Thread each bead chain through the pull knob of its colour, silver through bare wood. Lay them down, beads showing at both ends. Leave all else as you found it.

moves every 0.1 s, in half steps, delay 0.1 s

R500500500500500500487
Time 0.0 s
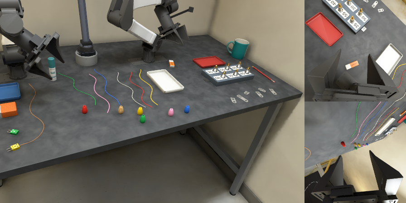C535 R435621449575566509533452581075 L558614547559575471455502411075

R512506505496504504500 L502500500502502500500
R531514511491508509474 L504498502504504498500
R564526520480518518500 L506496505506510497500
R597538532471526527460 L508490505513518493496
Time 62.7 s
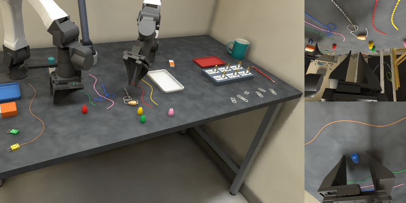C535 R427646443483599503453490588058 L497628457469572438591504459023

R498496496490498515500
R499490494481496530500
R501486494474494544500
R504486496471496549500
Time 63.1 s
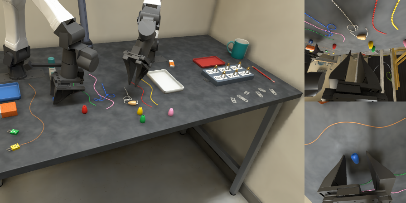C535 R427644442468594493453490588058 L497628457469572438591504459023

R506490499476496542500
R506496501483498530500
R504498500490498517500
hold
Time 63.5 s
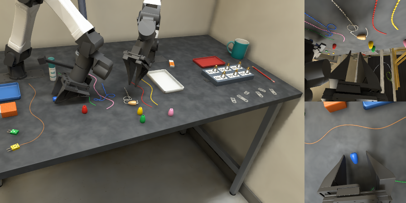C535 R428643442448584481453491588058 L497628457469572438591504459023

hold
hold
hold
hold
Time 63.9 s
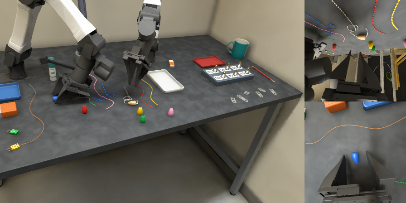C535 R428643442448584481453491588058 L497628457469572438591504459023

hold
hold
hold
R500498498500500502483
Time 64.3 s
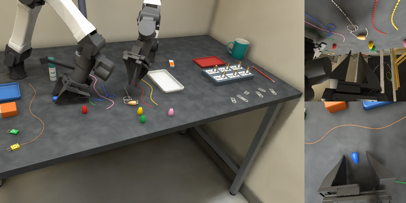C535 R428643442448584481453491588058 L497628457469572438591504459023

R502498498500500502476
R502500498
R502502500500500502500
hold
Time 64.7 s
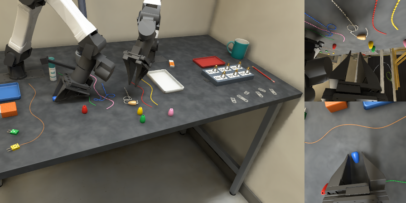C535 R428643442448583481453490588034 L497628457469572438591504459023

hold
hold
R500498500500500502484
hold
hold
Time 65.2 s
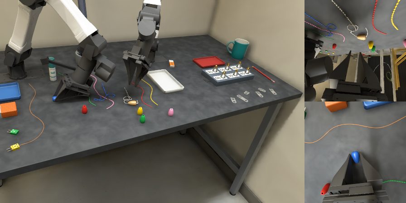C535 R428643442447583481453490588019 L497628457469572438591504459023

R498500500500500500497
hold
hold
R500500500500500500496
R500500500500500500509
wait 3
R500496500
R500490500
R500482500
R500476500502500496500 L494498497498500502496
